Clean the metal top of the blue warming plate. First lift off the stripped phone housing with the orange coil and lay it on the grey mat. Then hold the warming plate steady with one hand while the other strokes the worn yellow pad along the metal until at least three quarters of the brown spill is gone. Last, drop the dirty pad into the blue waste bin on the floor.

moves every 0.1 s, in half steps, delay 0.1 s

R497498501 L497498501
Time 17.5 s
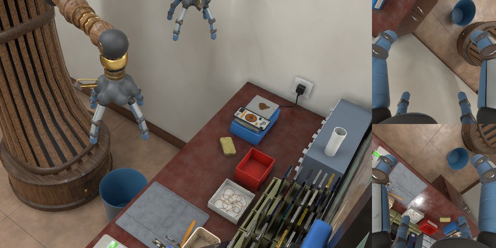C545 R461718471500600500557500582195t500390679i609500679m500609679r391500679e400654556 L520710607500600500443500418196t500610679i610500679m500390679r390500679e419647579

Li503500499r497500499
Li513500495r487500495
Li523500489r477500489
Li529500483r471500483
Li523500484r477500484
Li513500490r487500490
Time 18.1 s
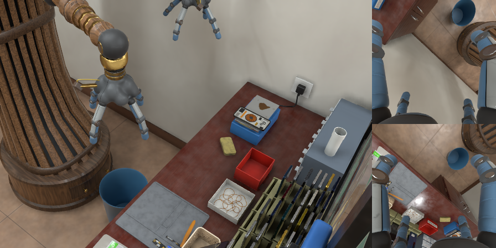C545 R461718471500600500557500582195t500390679i609500679m500609679r391500679e400654556 L520710607500600500443500418196t500610679i640500663m500390679r360500663e419647579

Li506500495r495500495
Li504500496r496500496
Li502500498m500501500r497500497
R495500497499502497500t500506500i494500500m500494500r506500500 L502496497t500494500m500506500
R492500490496504495500t500512500i489500500m500489500r511500500 L508494491499500497500t500488500m500512500
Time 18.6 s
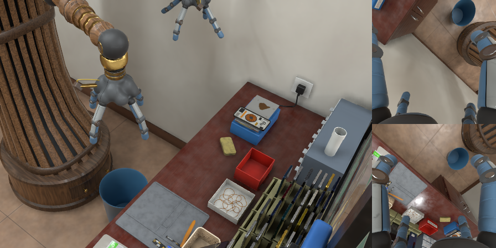C545 R461719471501600500557500582195t500392679i608500679m500608679r392500679e399655556 L520710606500600500443500418196t500608679i643500660m500392679r358500661e419646579

R485504479493508491500t500511500i489500500m500489500r511500500 L518488478498500496500t500488500m500512500
R474508466490514485500t500508500i489500500m500489500r511500500 L532480463496500495500t500491500m500511500
R466512452487518478500t500505500i489500500m500489500r511500500 L544474450495500492500t500494500m500511500
R461514444486520477500t500505500i489500500m500489500r511500500e463526503 L553470439495500490500t500495500m500511500
R459514440484522476500t500506500i489500500m500489500r511500500e462524505 L559466433493500489500t500495500m500511500
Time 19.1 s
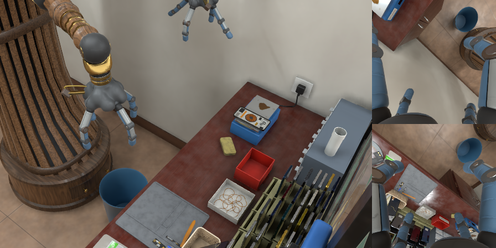C545 R454722458516598488569498572160t500408679i587500679m500587679r413500679e391661557 L532704593506600496443500418159t500592679i643500660m500413679r357500661e425641575

R461514441483522474500t500507500i489500500m500489500r511500500e457526505 L562464432493500489500t500493500m500511500
R459514440483522474500t500508500i489500500m500489500r511500500e454526503 L561464434493500489500t500492500m500511500
R459514440482522475500t500508500i489500500m500489500r511500500e452526502 L561466434493500489500t500492500m500511500
R461514441482522475500t500509500i489500500m500489500r511500500e452524502 L561466434493500489500t500492500m500512500
R461516441482524475500t500509500i489500500m500489500r511500500e455520501 L561466434493500489500t500492500m500512500
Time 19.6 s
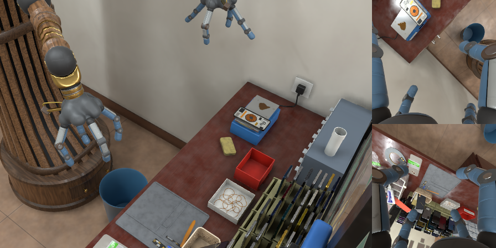C545 R445725442532590470580491559134t500419679i572500679m500572679r428500679e378668558 L548696576514599491444500417133t500581679i643500660m500428679r357500661e435631570

R461516441483524474500t500509500i488500500m500488500r512500500e458518500 L560464431491500488500t500492500m500512500
R461516441481522473500t500509500i488500500m500488500r512500500e461516500 L560466431491500488500t500492500m500512500
R461516441480522474500t500510500i488500500m500488500r512500500 L561466434493500489500t500492500m500511500
R462516442482522475500t500511500i487500500m500487500r513500500 L561464434493502489500t500489500m500505500
R464516448484522476500t500512500i487500500m500487500r513500500 L561466434491502488500t500488500m500504500
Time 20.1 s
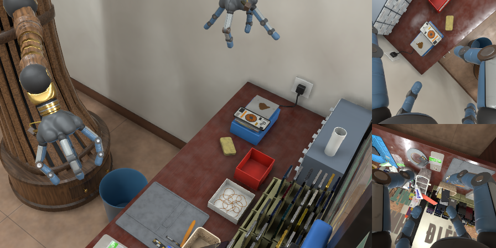C545 R435729424543574448588479542100t500435679i555500679m500555679r445500679e366672558 L566687557522596485443500418103t500567679i643500660m500445679r357500660e446621569

R470512454485520479500t500513500i487500500m500487500r513500500e489504496 L561466434491500488500t500488500e546458502
R476510467489514484500t500513500i487500500m500487500r513500500e498502496 L555468440493500489500t500496499m500508498r497500497
R484506481493510489500t500513499i487500499m500487499r513500499 L548472447492500490500t500487496i499500500m500522493r501500500
R492502493494506494500t500513499i486500499m500487499r514500499 L536480463493500491500t500498500i503500497m500501500r497500497
R497498501t500513500i487500500m500487500r513500500 L521486477t500491499i502500498m500506499r497500498
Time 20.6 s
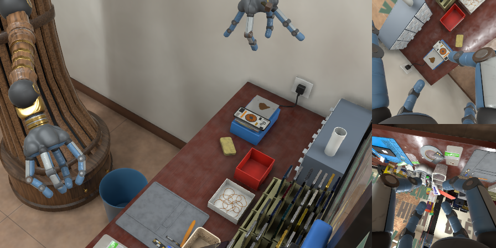C545 R430732415545563437589470534056t500457679i533500679m500533679r467500679e363674557 L581679540530593480444500417076t500552678i640500662m500456677r360500663e456612570

Rt500512500i488500500m500488500r512500500 L508492491498500496500t500502502i505500496m500488504r497500497
Rt500512500i495500500m500495500r505500500 Li505500496m500492502r495500496
Rt500512500i495500500m500495500r505500500 L497498501r496500496
Rt500504500i497500499m500498499r503500499 Li503500497
Rt500507496i484500493m500484493r516500493 Lt500501500
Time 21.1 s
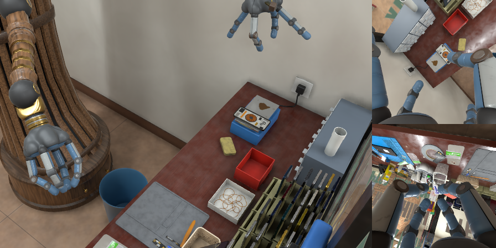C545 R430731415545563436589470534031t500473679i523500679m500523679r477500679e363674558 L582678539531593479444500417086t500553679i645500658m500448679r355500658e456611570

Rt500503500i499500500m500498500r501500500 Lm500499500
Rt500505498i494500497m500494497r506500497
R499498506t500512494i485500491m500486491r515500491 L497498505
Rt500500501i504500502m500504502r496500502
Rt500499501i501500501m500501501r499500501 L497498505
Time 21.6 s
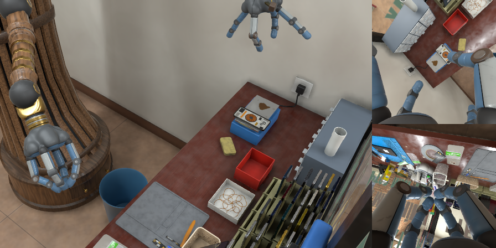C545 R430732415545563436589470534014t500481676i514500675m500515675r486500675e363674558 L582678539531593479444500417087t500553679i646500658m500447679r354500657e456612570

Rt500504498i493501496m500492496r507501496
Rt500498502i507500503m500506503r493500503
R500496504
hold
L498502503
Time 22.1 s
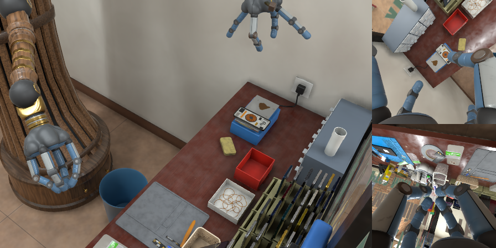C545 R430731415545563436589470534024t500478679i521500678m500521679r478500678e363674558 L582679539531593479444500417087t500553679i646500658m500447679r354500657e456612570

Re507506497 L498506503e510502503
L498508503e510506503
Re510512499 L497510501e510510503
R498496503e511512497 L499512502e510512506
Re511516497 L498516503e510516506
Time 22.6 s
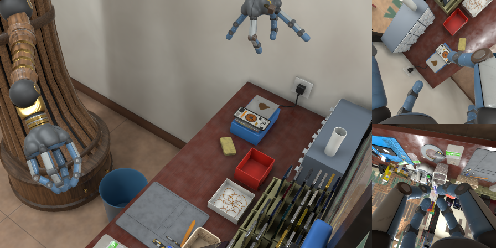C545 R430731415545563437589470534025t500477679i522500679m500522679r478500679e363677558 L582682539531593479444500417087t500553679i646500658m500447679r354500657e456614569

Re513518498 L498520503e510520506
Re513520498 L498522503e509522505
Re513522498 L498524503e509522505
Re513524498 L498526503e509524505
Re513526498 L497528501e509528505
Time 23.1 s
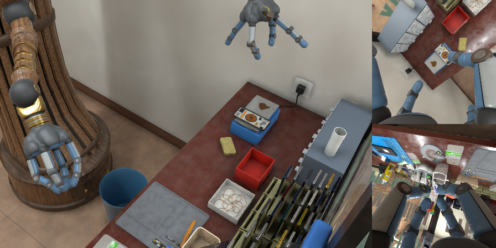C545 R430731415545563437589470534025t500477679i522500679m500522679r478500679e365683559 L582689539531593479444500417087t500553679i646500658m500447679r354500657e456621569

Re514530497 L499530502e510530506
Re515530498 L498532503e510532506
R499496502e515532498 L498534503e509534505
Re516534496 L496536502e509536505
Re518534497 L498538503e509538505
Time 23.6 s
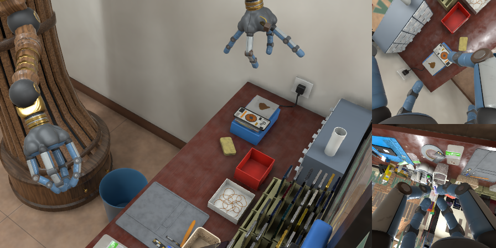C545 R430731415545563437589470534025t500477679i522500679m500522679r478500679e367692560 L582698539531593479444500417087t500553679i646500658m500447679r354500657e456631569

Re518534497 L499538502e510538506
Re516534496 L499540502e510538506
Re517534494 L498542503e509538505
Re519534495 L498542503e509540505
Re520534493 L497542501e509542505
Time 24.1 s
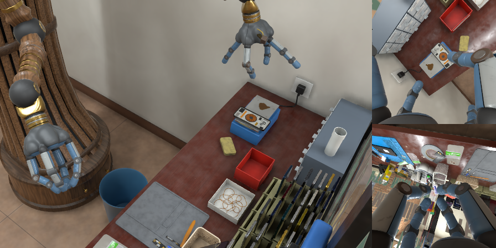C545 R430731415545563436589470534025t500477679i522500679m500522679r478500679e370702560 L582710539531593479444500417087t500553679i646500658m500447679r354500657e456642570

Re520534493 L498544503e510542506
Re520534493 L498544503e510542506
Re521532492 L498544503e510542506
Re523530493 L499540502e509538505
Re524530491 L499538502e509538505
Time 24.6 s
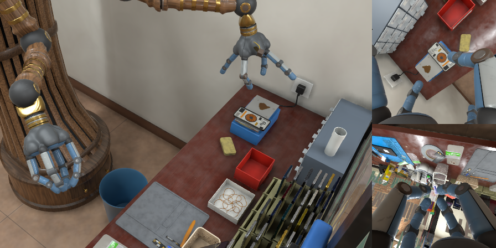C545 R430731415545563437589470534025t500477679i522500679m500522679r478500679e375712559 L582723539531593479444500417087t500553679i646500658m500447679r354500657e456654570

Re524530491 L499536502e509538505
Re524530491 L498538503e509538505
Re527528490 L498538503e509538505
Re527528490 L496538502e509538505
Re525528489 L497538501e509538505
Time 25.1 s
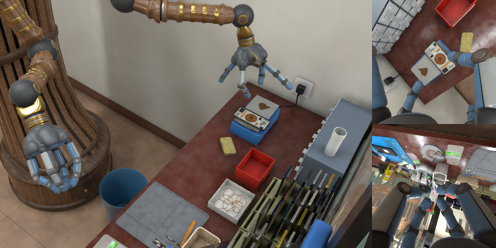C545 R430731415545563437589470534025t500477679i522500679m500522679r478500679e380720557 L582734539531593479444500417087t500553679i646500658m500447679r354500657e456666570

Re525528489 L499538502e509538505
Re528526489 L499538502e509538505
Re528526489 L498538503e509538505
Re528524489 L498536503e509538505
Re528524489 L499534502e509536505
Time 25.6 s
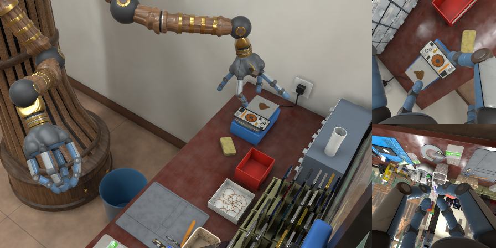C545 R430731415545563437589470534025t500477679i522500679m500522679r478500679e386728555 L582746539531593479444500417087t500553679i646500658m500447679r354500657e456677570

Re528524489 L497532501e508536502
Re529524487 L496530502e508536502
Re526520488 L498528503e508532502
R499500502e522516490 L499526502e509526505
Re520512491 L499524502e510524506
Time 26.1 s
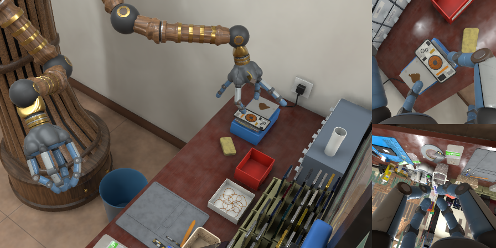C545 R430731415545563437589470534025t500477679i522500679m500522679r478500679e393735552 L582754539531593479444500417087t500553679i646500658m500447679r354500657e456686569

Re517512491 L499522502e509522505
Re514510492 L498520503e509520505
Re511508493 L497516501e509516505
L497514501e509514505
L499512502e508512507
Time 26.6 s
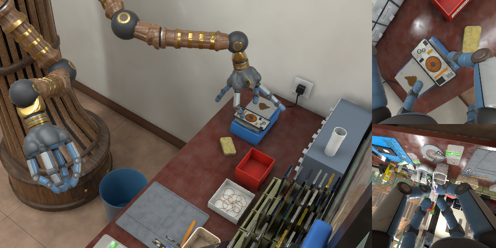C545 R430731415545563437589470534025t500477679i522500679m500522679r478500679e396738551 L582759539531593479444500417087t500553679i646500658m500447679r354500657e456692569

L498508503e509508505
R498500503 L498506503
R498500503
hold
hold
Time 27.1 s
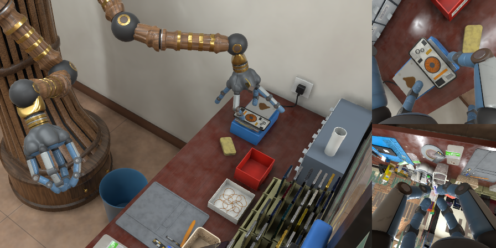C545 R430731415545563436589470534025t500477679i522500679m500522679r478500679e396739551 L582760540531593479444500417087t500553679i646500658m500447679r354500657e456693570

L501506503
L507514504
L509520505
L509522508497500501500
R499498502 L506520506
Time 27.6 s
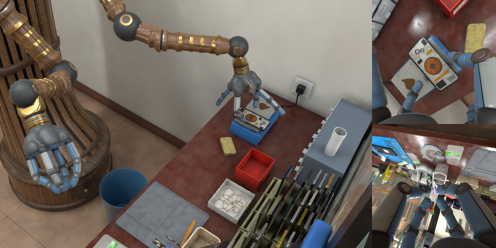C545 R430731415545563436589470534025t500477679i522500679m500522679r478500679e396739551 L584766540531593478444499417087t500553679i646500658m500447679r354500657e459694572

L501516503
L497510501
L499506502
hold
hold
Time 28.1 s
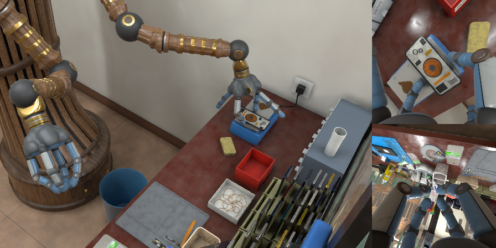C545 R430731415545563436589470534025t500477679i522500679m500522679r478500679e396739551 L584768540531593478444499417087t500553679i646500658m500447679r354500657e459695573

L498496503t500497500m500503500
L496494502t500492500m500508500
L497494501t500488500m500512500
Lt500488500m500512500
L499498502t500488500m500512500
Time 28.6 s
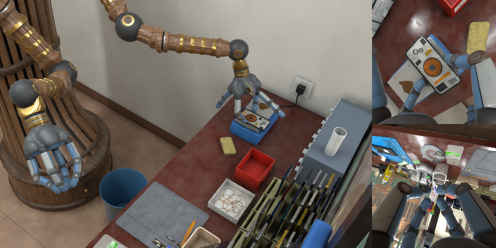C545 R430731415545563436589470534025t500477679i522500679m500522679r478500679e396739551 L584767540531593478444499417064t500542679i646500658m500458679r354500657e459695573

Lt500497499m500504499r500500501
Lt500494498i497500503m500509497r504500503
Lt500493497i493500506m500511496r506500505
Lm500510497r507500506
Lt500492497m500511496r505500504
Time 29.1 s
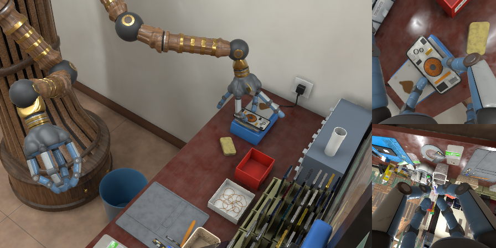C545 R430731415545563436589470534025t500477679i522500679m500522679r478500679e396739551 L584767540531593478444499417052t500536678i640500663m500464678r359500662e459695573

L499494502t500491497i495500504m500512496r506500505
L499486502t500490497i494500504m500513495r507500505
L499474502t500490496m500515494r507500505
L496464502t500489495i496500503m500516493r506500504
L496462502t500488495i495500503m500517493r505500503
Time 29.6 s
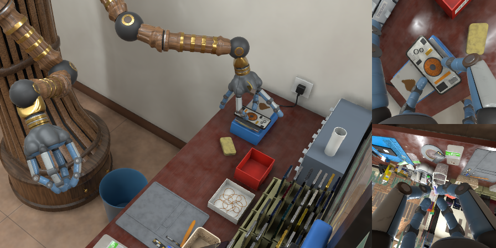C545 R430731415545563436589470534025t500477679i522500679m500522679r478500679e396739551 L584763540531593478444499417052t500535679i633500667m500464679r368500669e459693572

L499468502i494500504m500519492r504500503
L499482502t500487494m500520491r504500502
Lt500486494i496500502m500521491r504500502
Lt500485493i496500502m500522490
Lt500484493i496500502m500523489r503500502
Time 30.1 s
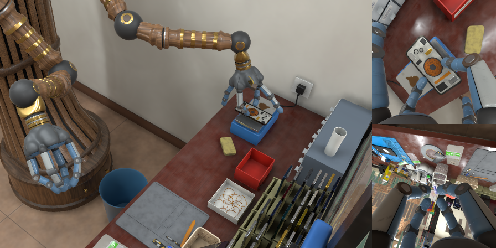C545 R430731415545563436589470534025t500477679i522500679m500522679r478500679e396739551 L584759540531593478444499417052t500535679i625500672m500464679r375500672e459692571

Li496500502m500525488r503500502
Lt500483492i496500502m500526488r504500502
L497496501t500482492i496500502m500527487r504500502
hold
Lt500480490i497500502m500529485r503500502
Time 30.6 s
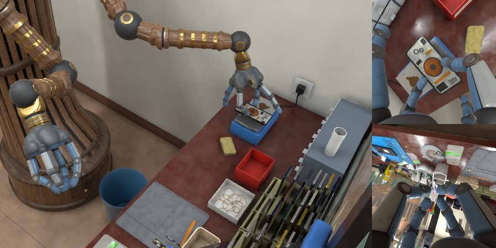C545 R430731415545563436589470534025t500477679i522500679m500522679r478500679e396739551 L584758540531593478444499417052t500535679i620500675m500464679r380500675e459692571

Li496500502r504500502
hold
hold
L491494495
L481490484
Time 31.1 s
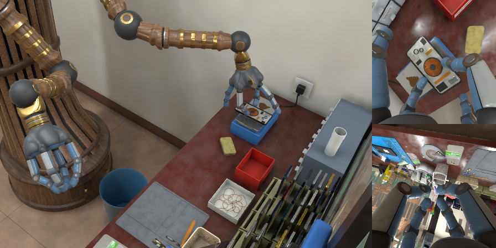C545 R430731415545563436589470534025t500477679i522500679m500522679r478500679e396739551 L583758539531593478444499417052t500535679i617500676m500464679r383500677e458692570

L466486468
L452482455e466496475
L439476442e454494468
L432472434e449494469
L430472430501500498500e450494470
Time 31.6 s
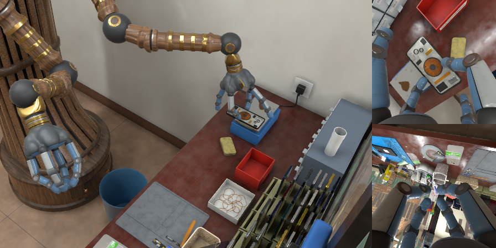C545 R430731415545563436589470534025t500477679i522500679m500522679r478500679e396739551 L570753526531592478444499417052t500535679i617500676m500464679r383500677e446692562

L430472430e451492473
L428472429
L430472430
L430472430
L429472432
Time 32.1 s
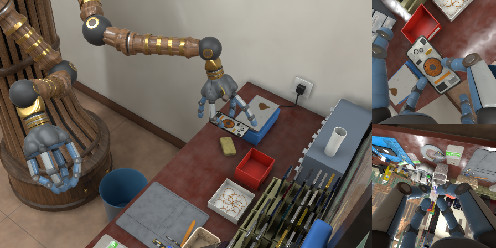C545 R430731415545563436589470534025t500477679i522500679m500522679r478500679e396739551 L551746506532592478444500417052t500535678i617500676m500464679r383500677e430690555

L429472432e457482481
L429472432498500499500e460480481
L429472432
L431472433
L432472431
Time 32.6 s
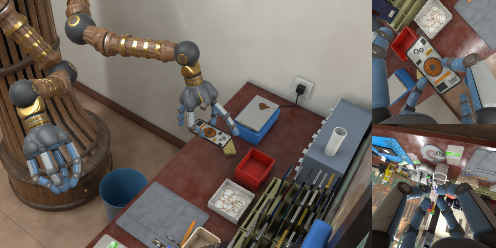C545 R430731415545563436589470534025t500477679i522500679m500522679r478500679e396739551 L532739486532592478444500417052t500535678i617500676m500464679r383500677e417687551

L430472430
L429470432e477476488
L429470432498502499500e477474488
L429470432e484472488
L429472432e489472491
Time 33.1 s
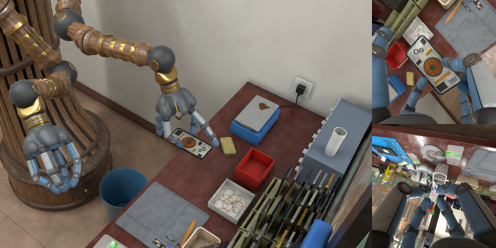C545 R430731415545563436589470534025t500477679i522500679m500522679r478500679e396739551 L511731464533592478443500418052t500535678i617500676m500464679r383500677e409681547

L431472433e493470491
L432472434498500499500e498468492
L439474442e505470491
L449478453e511472493
L463486468e512478496
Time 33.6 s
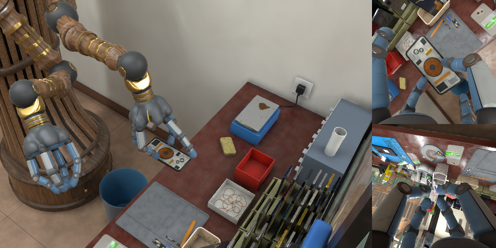C545 R430731415545563436589470534025t500477679i522500679m500522679r478500679e396739551 L495725447533592478444501417052t500535679i617500676m500464679r383500677e406673545

L478488482
L490492494
L497496501
hold
hold
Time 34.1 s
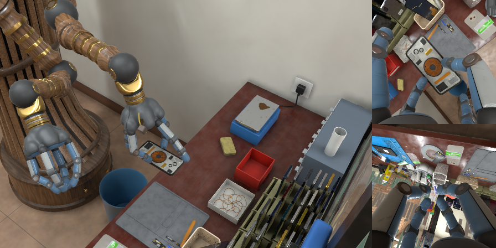C545 R430731415545563436589470534025t500477679i522500679m500522679r478500679e396739551 L493724445533592477443500418052t500535678i617500676m500464679r383500677e406671545

hold
hold
hold
L499498506
hold
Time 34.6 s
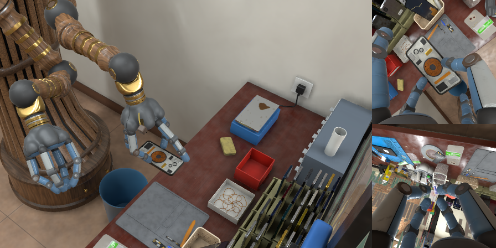C545 R430731415545563436589470534025t500477679i522500679m500522679r478500679e396739551 L493724446533592477443500418052t500535678i617500676m500464679r383500677e406671545

hold
hold
L500498504
Re509500493 L500502504e514502499
Re512504491 L500508504e514508499
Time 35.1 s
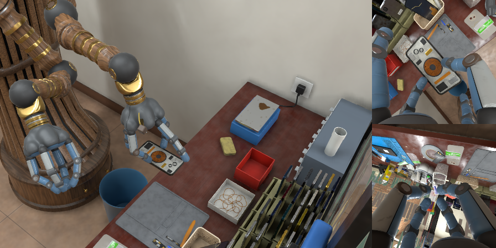C545 R430731415545563437589470534025t500477679i522500679m500522679r478500679e397739551 L493725446533592477443500418052t500535678i617500676m500464679r383500677e406672545

R501496503e516508489 L501516503e513514501
R501494503e519510488 L501520503e513520501
Re520512486 L500526504e512526500
Re521514485 L500530504e512530500
Re524516484 L498534503e512534500
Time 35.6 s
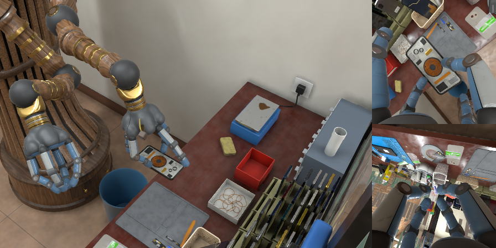C545 R430731415545563437589470534025t500477679i522500679m500522679r478500679e401743548 L493733446533592477443500418052t500535678i617500676m500464679r383500677e406679545

Re525516482 L498536503e512536500
Re525516482 L498536503e512538500
Re525516482 L500538504e512538500
Re526516480 L500538504e512538500
Re523516481 L498536503e512538500
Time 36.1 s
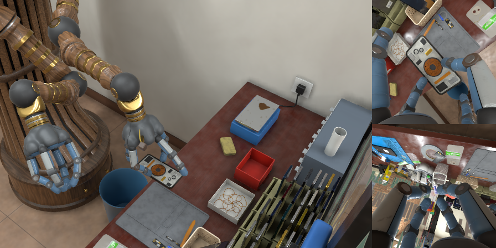C545 R430731415545563437589470534025t500477679i522500679m500522679r478500679e408748544 L493744446533592477443500418052t500535678i617500676m500464679r383500677e406690545

Re520514482 L498534503e512534500
R498498503e519512484 L500530504e512530500
Re515510486 L500526504e513528501
Re512508488 L500522504e513522501
R499498502e509506489 L500518504e513516501
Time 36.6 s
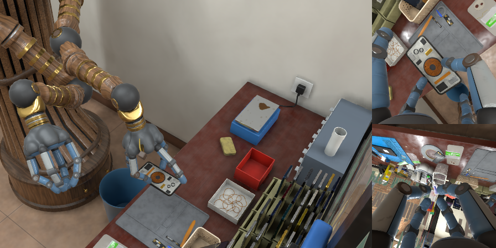C545 R430731415545563437589470534025t500477679i522500679m500522679r478500679e412751541 L493752446533592477443500418052t500535678i617500676m500464679r383500677e406699545

Re507504492 L498512503e512512500
hold
hold
hold
hold
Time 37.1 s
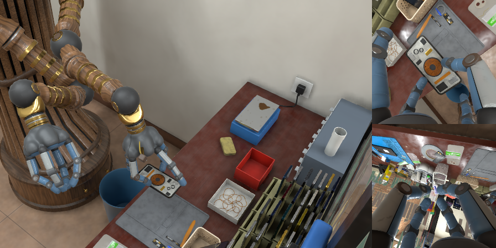C545 R430731415545563437589470534025t500477679i522500679m500522679r478500679e413752540 L493754446533592477443500418052t500535678i617500676m500464679r383500677e406701545

R501500503 L500500504
R501508503e499510497 L500508504e513508501
R498522503e500526496 L498522503e512522500
R498538503e499540497 L499538502e512536500
R501548503e496548500 L499548502e513544501
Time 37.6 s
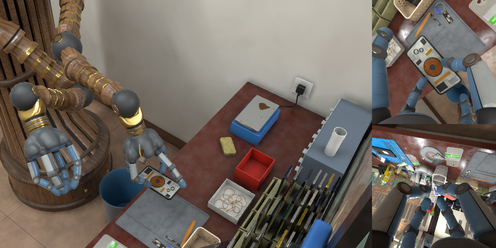C545 R430737415545563437589470534025t500477679i522500679m500522679r478500679e413757540 L493759446533592477443500418052t500535678i617500676m500464679r383500677e406706545

R501550503e495550501 L500550504e512546503
R499544502e498544499 L500544504e511542502
R498538503e499540497 L498538503e512538500
R498536503e499538497 L498536503e512536500
R501532503e503536495 L500532504e512534500
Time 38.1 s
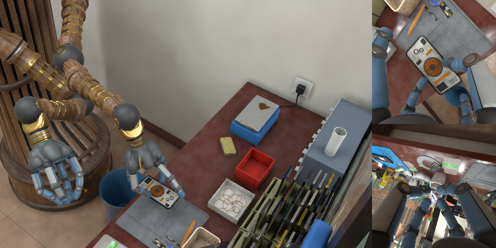C545 R430749415545563437589470534025t500477679i522500679m500522679r478500679e412769541 L493772446533592477443500418052t500535678i617500676m500464679r383500677e406718545

R501520503e507526492 L501518503e510526499
hold
hold
R498496503
hold
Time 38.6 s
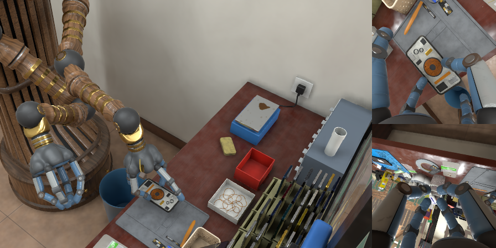C545 R430752415545563436589470534025t500477679i522500679m500522679r478500679e413773540 L493774446533591477443500418052t500535678i617500676m500464679r383500677e406722545

hold
hold
Le517508503
hold
Le520514505
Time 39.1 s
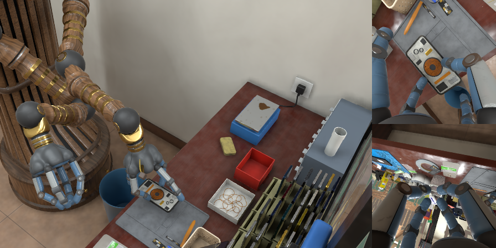C545 R430752415545563437589470534025t500477679i522500679m500522679r478500679e413773540 L493774446533592477443500418052t500535678i617500676m500464679r383500677e407723545

L496502502
L496512502
L496522500
L497534501
L499538502499502497500e515524507
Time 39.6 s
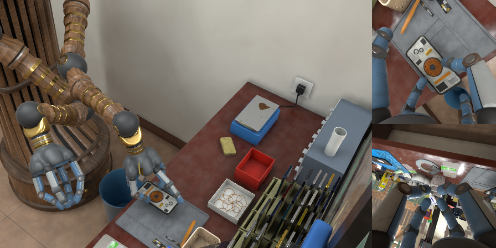C545 R430752415545563437589470534025t500477679i522500679m500522679r478500679e413773540 L492781445533592477443500418052t500535678i617500676m500464679r383500677e409727546

L499532502e520530510
L500524504e521522508
L500514504
L498506503499500502500t500482491i501500500m500527486r499500499
L498500503t500492496i512500494m500515493r488500494
